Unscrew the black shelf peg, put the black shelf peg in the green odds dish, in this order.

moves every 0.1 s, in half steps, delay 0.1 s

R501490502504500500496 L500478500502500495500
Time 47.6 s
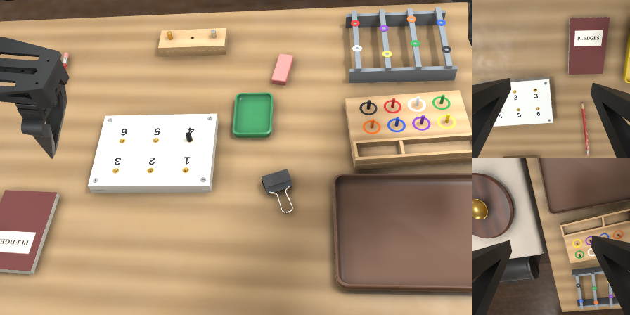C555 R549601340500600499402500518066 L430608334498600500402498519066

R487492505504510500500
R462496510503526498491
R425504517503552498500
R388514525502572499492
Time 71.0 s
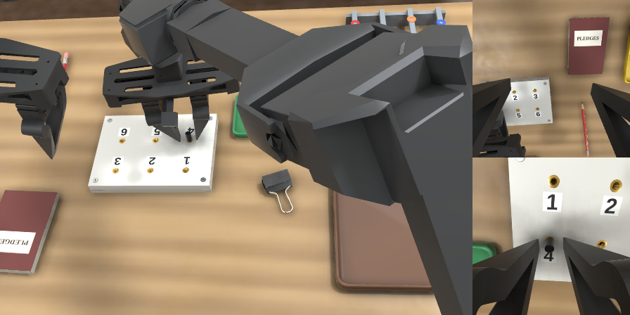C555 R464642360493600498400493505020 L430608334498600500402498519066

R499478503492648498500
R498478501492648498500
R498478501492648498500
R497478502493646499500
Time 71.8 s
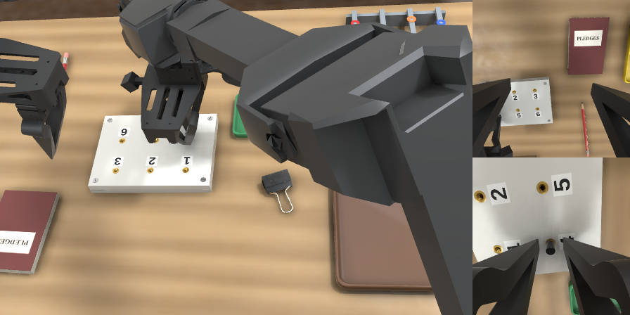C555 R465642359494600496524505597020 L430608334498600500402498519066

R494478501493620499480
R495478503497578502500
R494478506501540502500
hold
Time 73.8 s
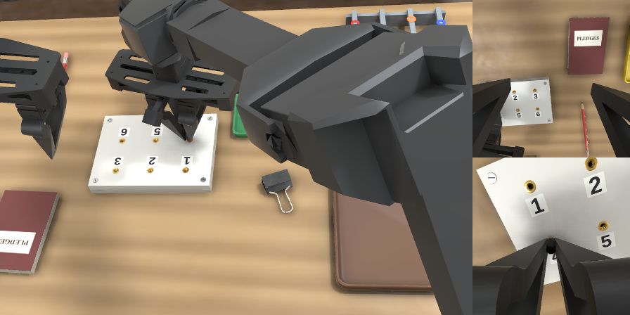C555 R464642360494600498403494522006 L430608334498600500402498519066

R490476506516352507500
R489476504516350507500
R490476503517352509500
R490476503517350509500
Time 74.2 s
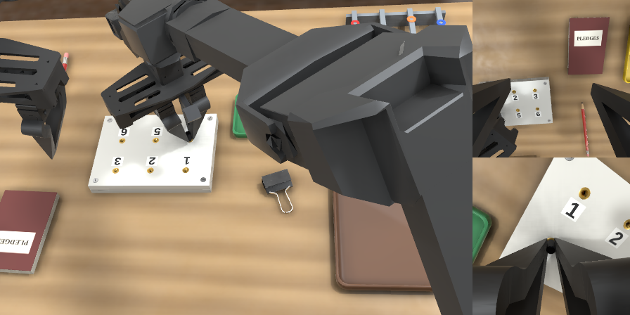C555 R464642359492600498429493430006 L430608334498600500402498519066

R490476503517352509500
R492474502516352507500
R492472502516352507500
R495470503516352507500
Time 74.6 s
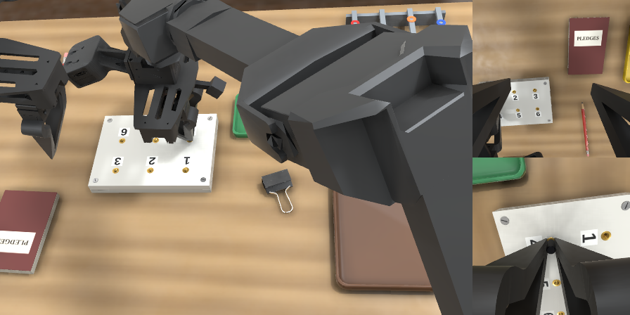C555 R463642359492600496509497400006 L430608334498600500402498519066

R495468503516350507500
R495466503516350507500
R496464505516350507500
R496464505516352507500
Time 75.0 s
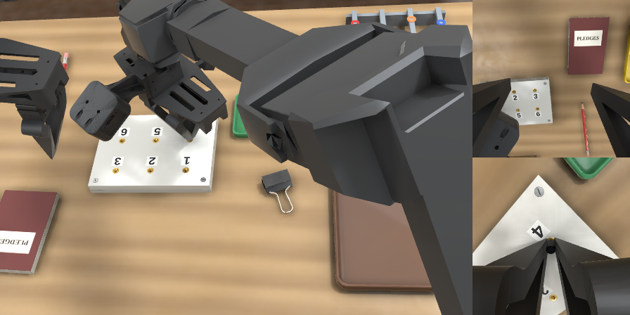C555 R464642358492600495577503436006 L430608334498600500402498519066

R497464506516354507500
R497466506516362507500
R495466507514380508500
R495466507510420506500
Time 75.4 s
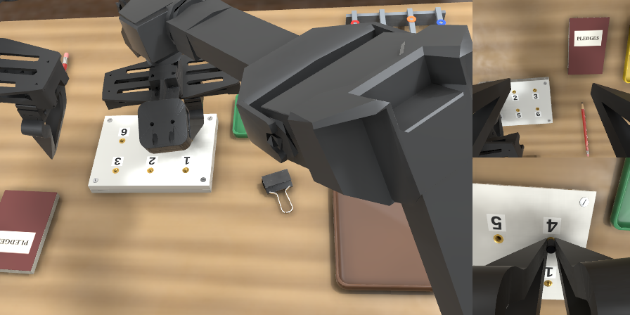C555 R464642358493600495599507515006 L430608334498600500402498519066

R495466507507460505500
hold
R492466507
R492466507506498503514
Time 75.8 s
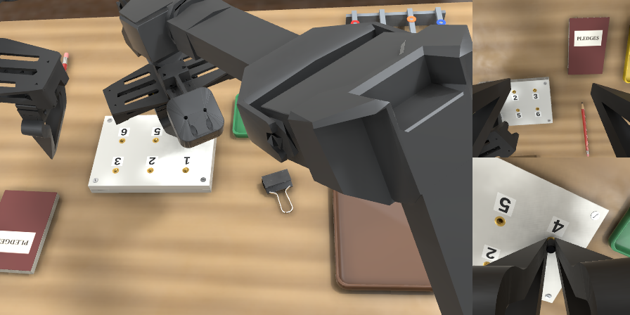C555 R465642358494600494592508539006 L430608334498600500402498519066

hold
hold
R492466509
R492468509506508503500
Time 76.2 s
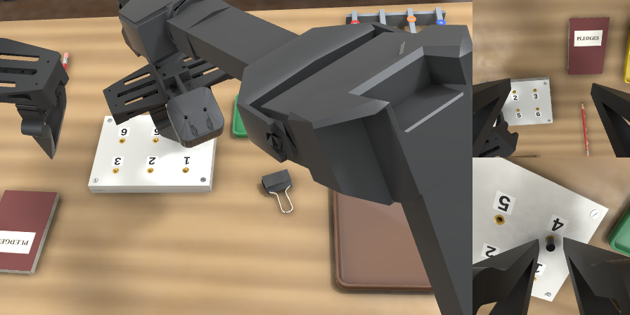C555 R465642358494600494591508540020 L430608334498600500402498519066

R491470508504542502500
R489474509501582502500
R489476509498618501500
R487478510496636500500
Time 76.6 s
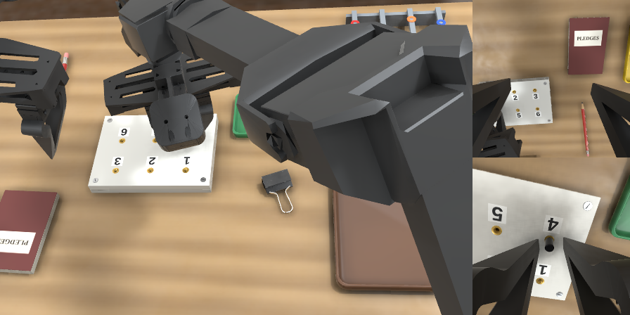C555 R465642358494600494599507511020 L430608334498600500402498519066

R488480507496646500500
R489480509494648501500
R491480508494648501500
R492478507493648499500
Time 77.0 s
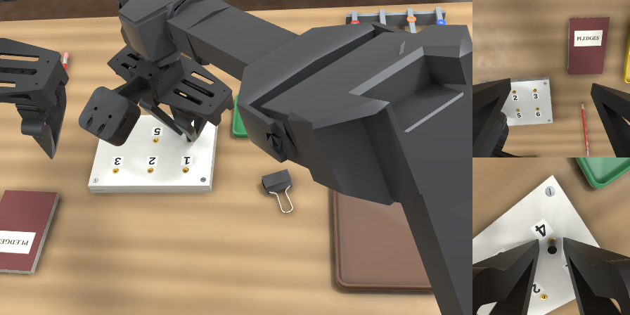C555 R464642359492600495574503432020 L430608334498600500402498519066

R495478507493650499500
R495476507493650499500
R496476509495648498500
R496476509495648498500
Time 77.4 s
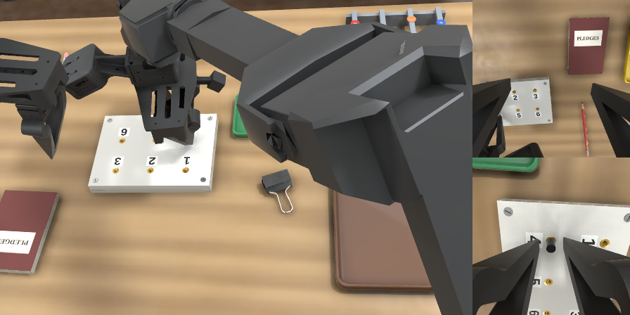C555 R463642359491600496494496400020 L430608334498600500402498519066

R498476508495648498500
R498476508495648498500
R497476506493648499500
R497476506493648499500
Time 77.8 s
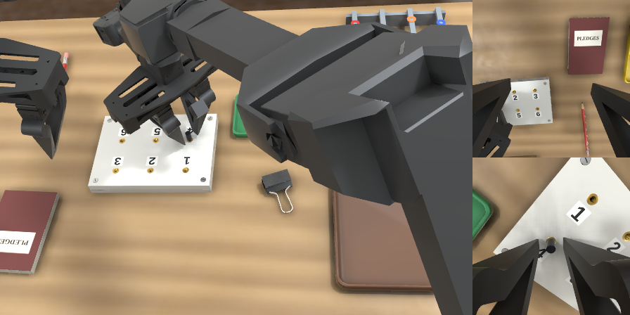C555 R464642360492600498419492442020 L430608334498600500402498519066

R498476505495648498500
R498476505495648498500
R500476504495648498500
R499476503493648499500
